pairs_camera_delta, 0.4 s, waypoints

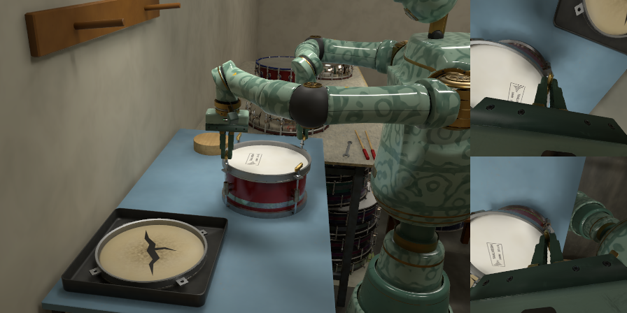R 205 -66 1390, 0 93 38, 98 -7 18, 7. L -23 -7 1243, -3 91 41, -100 -5 4, 7. Base. Camera 649, 2 -92 -39

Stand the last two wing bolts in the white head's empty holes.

R: position x=+0 y=+9 z=+4 grip=-7 | L: position x=+0 y=+9 z=+4 rotation rx=+0.0 ry=+0.0 rz=+0.1 grip=-7 | base forward=+0 left=+0 turn_left=+0.0
